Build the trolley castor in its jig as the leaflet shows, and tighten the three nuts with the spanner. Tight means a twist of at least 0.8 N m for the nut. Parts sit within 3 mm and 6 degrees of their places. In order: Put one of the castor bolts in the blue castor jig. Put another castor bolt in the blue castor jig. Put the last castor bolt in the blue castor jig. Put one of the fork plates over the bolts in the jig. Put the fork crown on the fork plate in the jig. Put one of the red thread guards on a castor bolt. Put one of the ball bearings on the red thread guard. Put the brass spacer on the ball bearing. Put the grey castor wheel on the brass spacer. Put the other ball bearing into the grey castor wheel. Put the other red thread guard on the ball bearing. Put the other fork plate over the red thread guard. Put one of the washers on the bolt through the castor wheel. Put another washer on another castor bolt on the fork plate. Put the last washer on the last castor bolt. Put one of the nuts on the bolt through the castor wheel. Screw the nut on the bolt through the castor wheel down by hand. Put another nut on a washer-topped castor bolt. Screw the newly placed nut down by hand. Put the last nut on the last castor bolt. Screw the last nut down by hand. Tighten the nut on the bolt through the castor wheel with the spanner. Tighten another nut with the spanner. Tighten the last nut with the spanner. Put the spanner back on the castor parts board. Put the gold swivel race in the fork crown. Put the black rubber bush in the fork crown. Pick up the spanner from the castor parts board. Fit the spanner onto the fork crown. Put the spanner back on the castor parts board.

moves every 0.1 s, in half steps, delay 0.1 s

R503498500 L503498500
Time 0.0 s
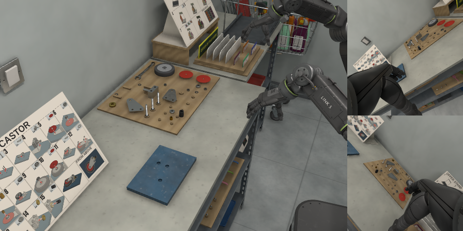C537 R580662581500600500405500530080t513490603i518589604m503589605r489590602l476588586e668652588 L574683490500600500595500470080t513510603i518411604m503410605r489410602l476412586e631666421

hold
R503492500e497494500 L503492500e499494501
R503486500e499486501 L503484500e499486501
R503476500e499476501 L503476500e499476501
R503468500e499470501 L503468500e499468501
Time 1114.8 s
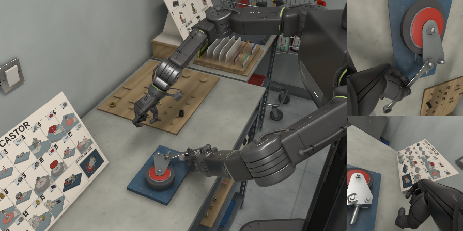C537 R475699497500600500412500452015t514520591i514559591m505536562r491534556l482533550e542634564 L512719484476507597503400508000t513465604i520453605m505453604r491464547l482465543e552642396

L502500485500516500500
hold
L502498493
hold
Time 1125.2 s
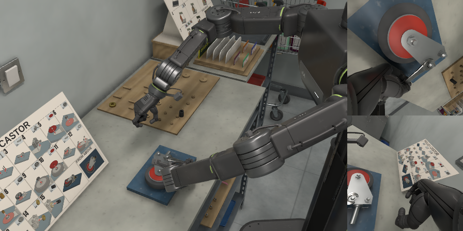C537 R475699497500600500412500452015t514520591i514559591m505536562r491534556l482533550e542634564 L512719473536501593501400501000t515459602i521451605m506455605r491464547l482465543e549645405

L497498484i499499500
L498500483t499505501m500499500l501501502
L498500483r500500502l501500501
L498500483l501500501
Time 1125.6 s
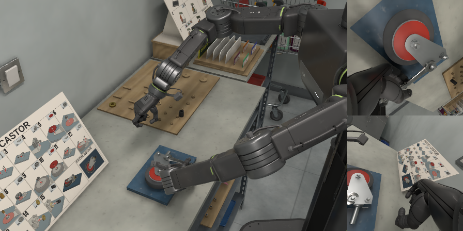C537 R475699497500600500412500452015t514520591i514559591m505536562r491534556l482533550e542634564 L512719471536501593501400501008t513469604i520448605m506448606r491466552l482467547e549645405

L499498487m499502499e504512496
hold
Lm500502499
Lm500502499
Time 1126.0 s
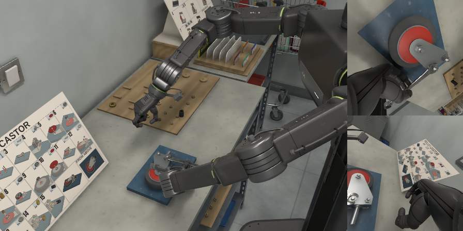C537 R475699496500600500412500452015t514520591i514559591m505536562r491534556l482533550e542634564 L511719469536501593501400501008t513470604i520449605m505449605r491466553l482467548e550646403

Li500501500
Lm500502499
L503498500m500502499
L504498502501496499500
L505498506501490499500
L507498507500488500500
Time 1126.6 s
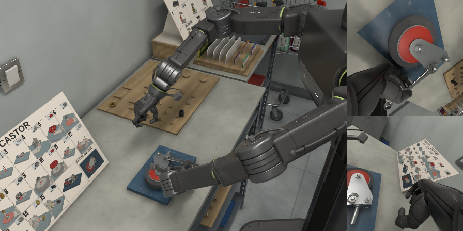C537 R475699497500600500412500452015t514520591i514559591m505536562r491534556l482533550e542634564 L511719469535501594500400500007t513470604i520450605m505450605r491466553l482467548e550647403

L508496509500486500500
L506498510500486500500
L505498509500488500500
L505498506500492500500m500501500
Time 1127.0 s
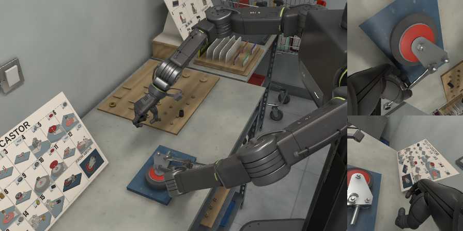C537 R475699496500600500412500452015t514520591i514559591m505536562r491534556l482533550e542634564 L511719470527500596500400500007t513470604i520450605m505450604r491466553l482467548e551646400

hold
hold
hold
L505500503500496500500
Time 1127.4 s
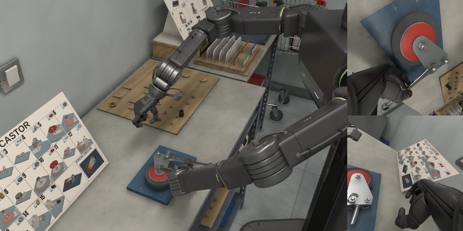C537 R475699496500600500412500452015t514520591i514559591m505536562r491534556l482533550e542634564 L512719471524500597500400500007t513470604i520450605m505451605r491466553l482467548e552645399

L505498506500492500500
L505498506m500500501
hold
hold
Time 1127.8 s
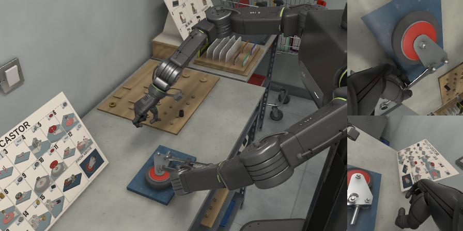C537 R475699496500600500412500452015t514520591i514559591m505536562r491534556l482533550e542634564 L512719472521500598500400500007t513470604i520450605m505450605r491466553l482467548e552645398

hold
L503500500t500497501i500505500r500500503l500500502
hold
L503500500t500496500
Lt500498499m500502499
Lt500494497i499504498m500504498r500500499
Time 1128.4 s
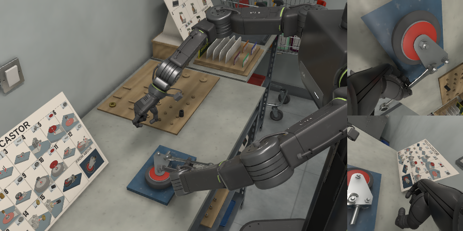C537 R475699496500600500412500452015t514520591i514559591m505536562r491534556l482533550e542634564 L512719472521500598500400500003t513467605i520453606m505450606r491466555l482467550e552645398

Lt501491497i498506498m500505498r500500497l500500498
Lt501492497l501500498
Li499505498r500500498
Lr500500498l501500498
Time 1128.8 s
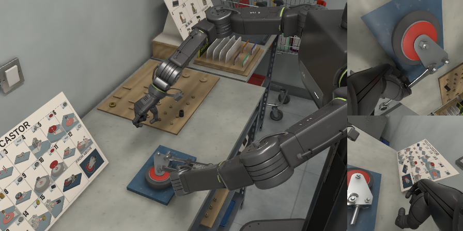C537 R475699497500600500412500452015t514520591i514559591m505536562r491534556l482533550e542634564 L512719472521500598500400500000t513466604i520453606m506453605r491466553l482467548e552645398

Lr500500498
Lr500500498l500500498
hold
L502496496500504500500r500500498l500500498
L502492493499508499500
L505492493499508499500
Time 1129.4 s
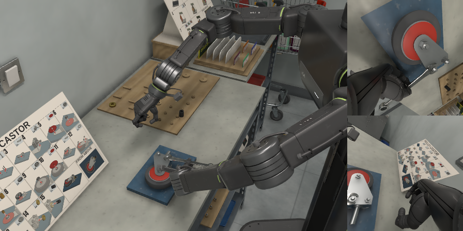C537 R475699497500600500412500452015t514520591i514559591m505536562r491534556l482533550e542634564 L512719472521500598500400500000t513466604i520453605m506453605r492466550l482467545e552645398

L510492494r500499498l500499499
L516492491
L520490490500498500500
L524490500500486500500
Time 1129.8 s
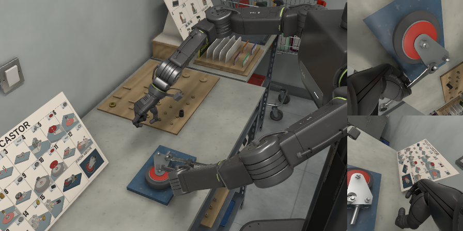C537 R475699497500600500412500452015t514520591i514559591m505536562r491534556l482533550e542634564 L513718470525501597499400501000t513466604i520453605m506453605r492466548l482466544e552644397

L529492512500472500500
L528494523500462500500
L526496530500458500500
L519498534500458500500
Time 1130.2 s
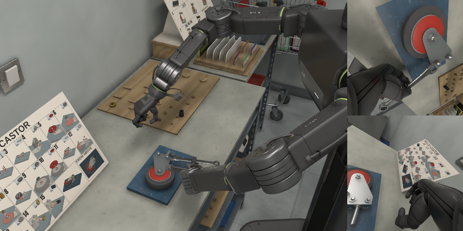C537 R475699496500600500412500452015t514520591i514559591m505536562r491534556l482533550e542634564 L517717472511501599499400501000t513466604i520453605m506453605r492465548l482466543e555642391

L513500536500458500500
L509500537500458500500
L506498537500458500500
L503498540501458499500
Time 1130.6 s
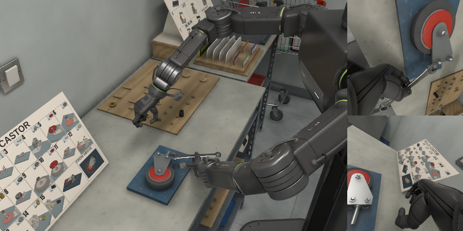C537 R475699496500600500412500452015t514520591i514559591m505536562r491534556l482533550e542634564 L518717478485501599499400501000t513466604i520453605m506453605r492465548l482466543e557643389

L502498538500458500500
L499496538500458500500
L498496537500456500500t500494498r500499499l500499499e504540520
L494498535501456501500
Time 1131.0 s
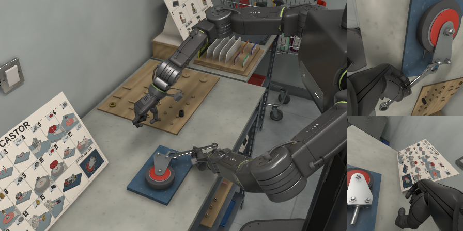C537 R475699496500600500412500452015t514520591i514559591m505536562r491534556l482533550e542634564 L517717485460501592498400500000t513466604i520453605m506453605r492465548l482466543e557647391

L491498535500458500500
L487498533500458500500
L485498532500460500500
L486502520501470501500
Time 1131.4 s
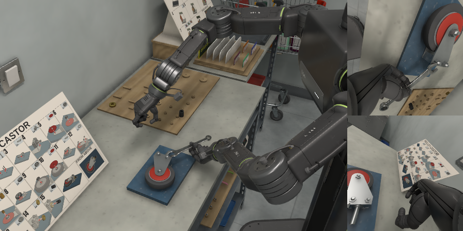C537 R475699496500600500412500452015t514520591i514559591m505536562r491534556l482533550e542634564 L515716490438501578498400500000t513466604i520453605m506453605r492465547l482465543e558655396

L491504508
hold
hold
hold
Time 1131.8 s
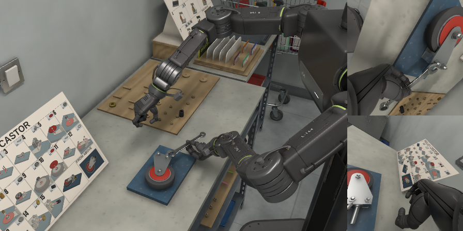C537 R475699497500600500412500452015t514520591i514559591m505536562r491534556l482533550e542634564 L512717493428500570499400499000t513466604i520453605m506453605r492465547l482465543e558660400

hold
hold
L501502499493500495500m499504498r500499500
L501504499486502491500
L499504499
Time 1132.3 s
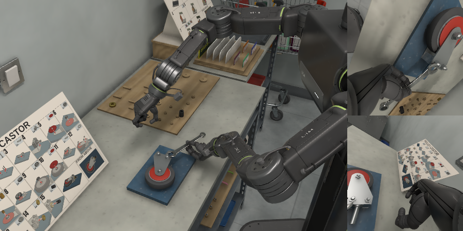C537 R475699497500600500412500452015t514520591i514559591m505536562r491534556l482533550e542634564 L512717492428501570498400500000t513466604i520453605m506453605r492464547l482465543e557659400

L496502498
L495500497499500499500
L493500495
L492500494
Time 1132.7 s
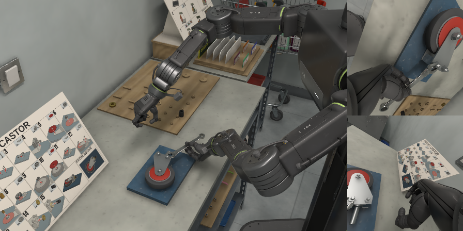C537 R475699497500600500412500452015t514520591i514559591m505536562r491534556l482533550e542634564 L511718492429507570495400505000t513466604i520453605m505453604r492464547l482465543e555656401

L492500494
L493500495
L495500497
L497498497
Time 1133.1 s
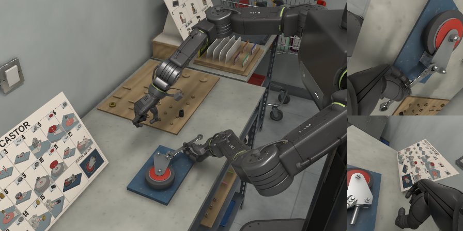C537 R475699497500600500412500452015t514520591i514559591m505536562r491534556l482533550e542634564 L509719491429507570494400505000t513466604i520453605m505453604r492464547l482465543e555655401

L500498497
L500498497
hold
hold
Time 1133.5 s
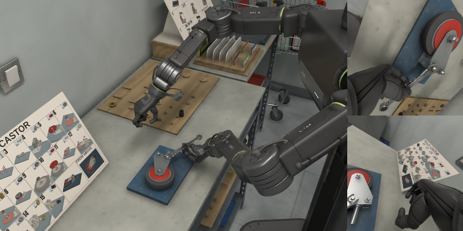C537 R475699497500600500412500452015t514520591i514559591m505536562r491534556l482533550e542634564 L509719491429507570494400505000t513466604i520453605m505453604r492464547l482465543e555655401

hold
L497500503505508506500
L491502505509516510500t501496499i499504499m500503499
L493502504509514510500t500499500i500501500m500501500
L497498503t500501500i500499500m500499500
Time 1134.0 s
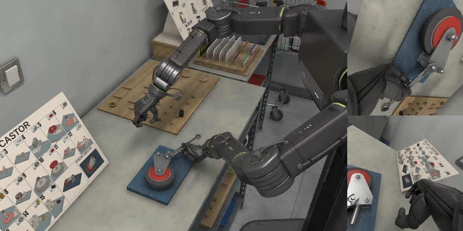C537 R475699497500600500412500452015t514520591i514559591m505536562r491534556l482533550e542634564 L508719491432504573497400502001t513466604i520453605m505453605r492464547l482465543e556656401

Li500498500
Lt500502500i500498500m500498500
Lt500503500i500498500m500497500
Lt500502500i500498500
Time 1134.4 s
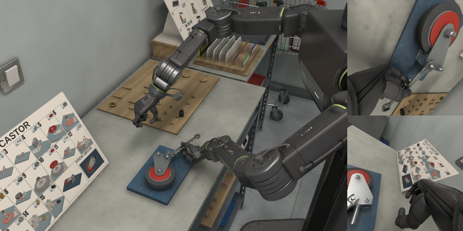C537 R475699497500600500412500452015t514520591i514559591m505536562r491534556l482533550e542634564 L507719492434500575500400500004t512468604i520451606m505451605r492464547l482465543e557657400

hold
hold
L500496503500498500500
L497496505500496500500m500500499
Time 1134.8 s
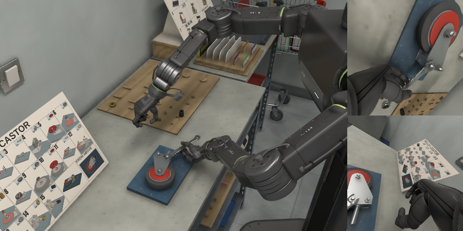C537 R475699497500600500412500452015t514520591i514559591m505536562r491534556l482533550e542634564 L507719492434500575500400500008t512470604i520449606m505448605r492464547l482465543e557657400

L494494508500494500500m500501499
L494494511500494500500
L494494511500494500500m500502500
L495496510500494500500
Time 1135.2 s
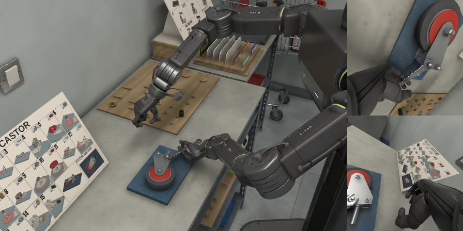C537 R475699497500600500412500452015t514520591i514559591m505536562r491534556l482533550e542634564 L506718493432500573500400500008t512470604i520448606m505449604r492464547l482465543e556658402

L497496505i500501499
Li500502499
hold
hold
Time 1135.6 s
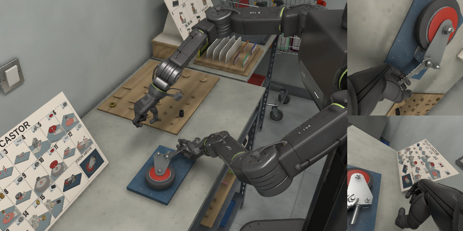C537 R475699497500600500412500452015t514520591i514559591m505536562r491534556l482533550e542634564 L505718494430500571500400500007t512470604i520449605m505450604r492464547l482465543e555658403

Lt500499500i499500500m500501501r500502509l501503508
Lt500496500m500503501
hold
Lt500496500m500505500r500500502
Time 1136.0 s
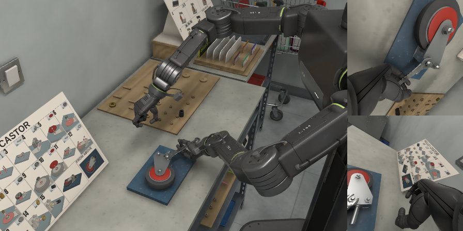C537 R475699497500600500412500452015t514520591i514559591m505536562r491534556l482533550e542634564 L505718494430500571500400500005t512468604i520448605m505452605r492466555l482468550e555658403

Lt500496500i501500500m500505500
Lt500499500i501500500m500501500
Lt501494498i499503499m500502498r500500499l500499499
Lt502485493i498508497m499507495r500500497l500500498
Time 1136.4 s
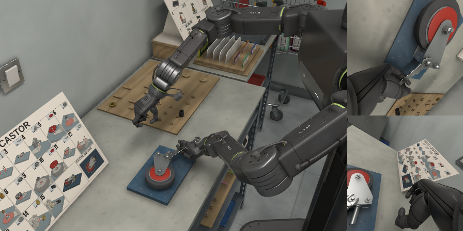C537 R475699497500600500412500452015t514520591i514559591m505536562r491534556l482533550e542634564 L505718494430500571500400500000t513464604i520448605m505455606r492466556l482468550e555658403

L503500500t503477487i498513495m499512493
L504502496500506500500t503479487m499511493r500500498l501500498
L506502492500514500500t502482489i498511496m500509495r500500498l501500498
L508502488500520500500r500500498l501500498
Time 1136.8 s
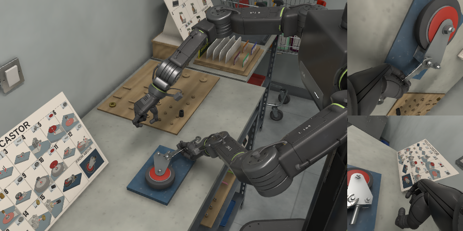C537 R475699497500600500412500452015t514520591i514559591m505536562r491534556l482533550e542634564 L505718494431500573500400500000t515455600i521452604m506460602r492466553l483467548e555658403

L511500485500522500500t501484491r500500498l500500498
L512500484500522500500r500500498l500500498
L511500485500522500500r500500498l500500498
L511500488500516500500i498512495m500507496r499500498
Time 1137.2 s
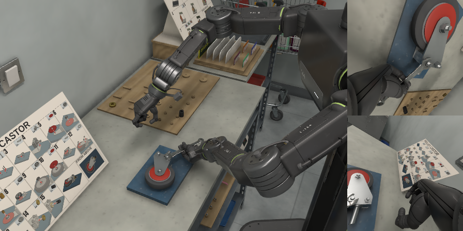C537 R475699497500600500412500452015t514520591i514559591m505536562r491534556l482533550e542634564 L507718492441500581500400500000t514454600i520452604m504461602r492466550l483467545e555655400

Ll500499499
Lt502484490r500499498l500499499
hold
Lr500499499l500499499
Lr500499499
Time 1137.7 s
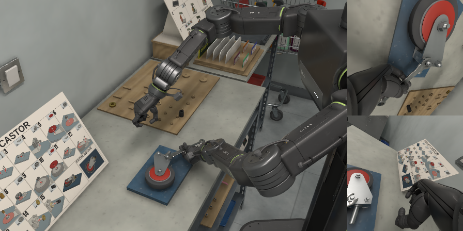C537 R475699497500600500412500452015t514520591i514559591m505536562r491534556l482533550e542634564 L507718492446500584500400500000t514454600i521453604m504461602r492465547l482466543e555653399

hold
Ll500499500
L505500493
L505500493500502500500r499499500
L508500491500508500500
L511500485500514500500
L511500485500512500500
hold
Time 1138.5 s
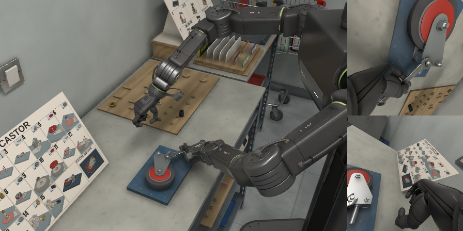C537 R475699497500600500412500452015t514520591i514559591m505536562r491534556l482533550e542634564 L508718492449500586500400500000t514454600i521453604m504461602r491464547l482465543e555653398

hold
hold
hold
L506498489499508499500
L508498485499514499500
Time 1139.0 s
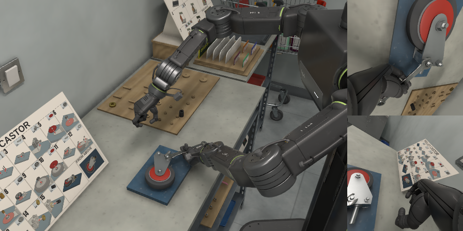C537 R475699497500600500412500452015t514520591i514559591m505536562r491534556l482533550e542634564 L508718491452500588500400500000t514455600i521453604m504461602r491464547l482465543e555652398

L508498485500514500500
hold
hold
hold
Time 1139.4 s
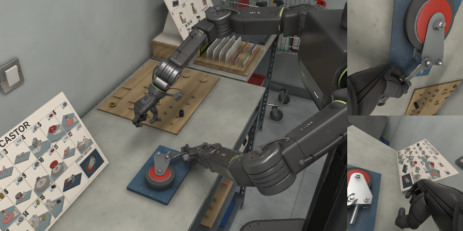C537 R475699497500600500412500452015t514520591i514559591m505536562r491534556l482533550e542634564 L509718490458500591500400500000t514454600i521453604m504461602r491464547l482465543e554650397

hold
L505500488500508500500
L508500482500514500500
hold
L507500486499506499500
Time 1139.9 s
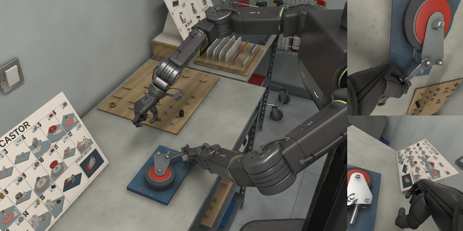C537 R475699497500600500412500452015t514520591i514559591m505536562r491534556l482533550e542634564 L510718489462500592500400500000t514454600i521453604m504461602r491464547l482465543e554650397

hold
hold
hold
L505498488500508500500
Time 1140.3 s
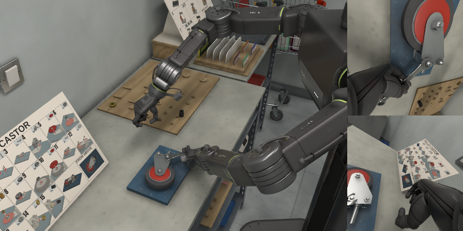C537 R475699497500600500412500452015t514520591i514559591m505536562r491534556l482533550e542634564 L510718489464500593500400500000t514454600i521453604m504461602r491464547l482465543e554649397

L507498483500514500500
L507500483499514501500
hold
L504500489
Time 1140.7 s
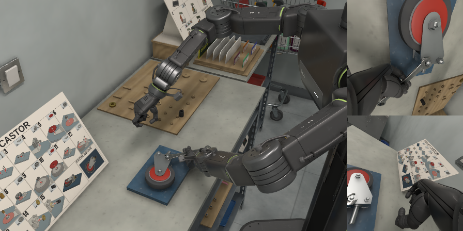C537 R475699497500600500412500452015t514520591i514559591m505536562r491534556l482533550e542634564 L511718488471500596500400500000t514454600i521453604m504461602r491464547l482465543e554647396

hold
hold
L505500485500508500500
L505500482500514500500
L505500482
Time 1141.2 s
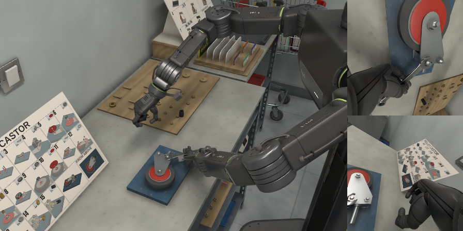C537 R475699497500600500412500452015t514520591i514559591m505536562r491534556l482533550e542634564 L511718488473500596500400501000t514454600i521453604m504461602r491464547l482465543e553647396

L504500486500506500500
hold
hold
hold
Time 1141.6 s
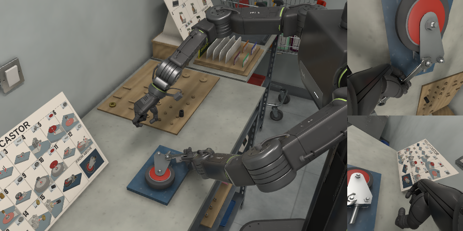C537 R475699497500600500412500452015t514520591i514559591m505536562r491534556l482533550e542634564 L511718487478500598500400500000t514454600i521453604m504461602r491464547l482465543e553647396

L505500485500508500500
L506500479500514500500
L505498482499514499500
L504498486
hold
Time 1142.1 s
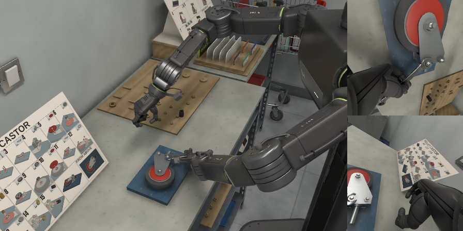C537 R475699497500600500412500452015t514520591i514559591m505536562r491534556l482533550e542634564 L512718485484500599500400500000t514454600i521453604m504461602r491464547l482465543e553646396

hold
hold
L504500483500508500500
L506500479500514500500
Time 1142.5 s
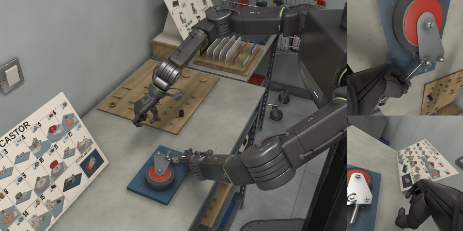C537 R475699497500600500412500452015t514520591i514559591m505536562r491534556l482533550e542634564 L512718485485500599500400500000t514454600i521453604m504461602r491464547l482465543e553645396

L504500480500512500500
hold
hold
L504500489
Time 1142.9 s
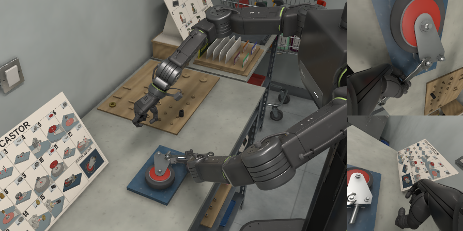C537 R475699497500600500412500452015t514520591i514559591m505536562r491534556l482533550e542634564 L512718484492500600500400500000t514454600i521453604m504461602r491464547l482465543e553645396

hold
hold
L502500485500508500500
L503500482500514500500
L503498482500514500500
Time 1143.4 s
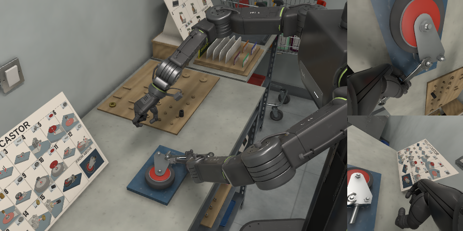C537 R475699497500600500412500452015t514520591i514559591m505536562r491534556l482533550e542634564 L512718484494500600500400500000t514454600i521453604m504461602r491464547l482465543e553645396

hold
hold
hold
hold
L501502483499508501500
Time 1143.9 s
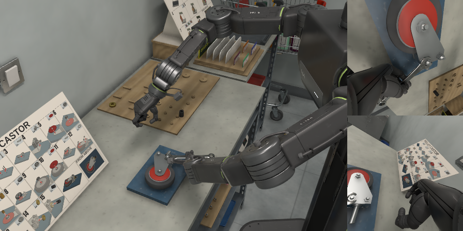C537 R475699497500600500412500452015t514520591i514559591m505536562r491534556l482533550e542634564 L513718483499500600500400500000t514454600i521453604m504461602r491464547l482465543e552645397

L501502480499514501500
L501500480
L501500483499506499500
hold
